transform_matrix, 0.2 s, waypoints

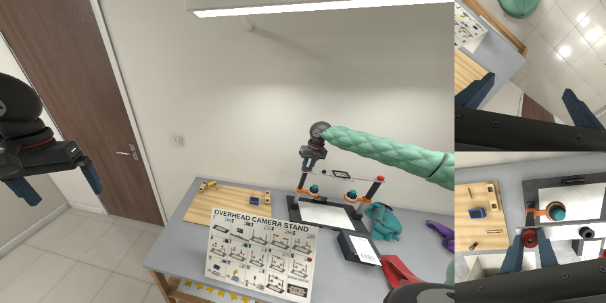R 642 -616 326, 2 2 -100, -37 -93 -3, 23. L 499 252 538, 0 0 -100, 0 100 0, 110. Base. Camera 147 -29 798, 83 -25 -50, -29 -96 0
right matrix: 0.930 -0.368 0.018 0.642 -0.368 -0.929 0.021 -0.616 0.009 -0.026 -1.000 0.326; gripper: 0.023
left matrix: -1.000 0.000 -0.002 0.499 0.000 1.000 0.002 0.252 0.002 0.002 -1.000 0.538; gripper: 0.110
base: 0.000 0.000 0.000

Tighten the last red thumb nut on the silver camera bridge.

right matrix: 0.673 -0.739 0.013 0.643 -0.739 -0.673 0.019 -0.615 -0.005 -0.022 -1.000 0.326; gripper: 0.000
left matrix: -1.000 0.000 -0.002 0.499 0.000 1.000 0.001 0.252 0.002 0.001 -1.000 0.538
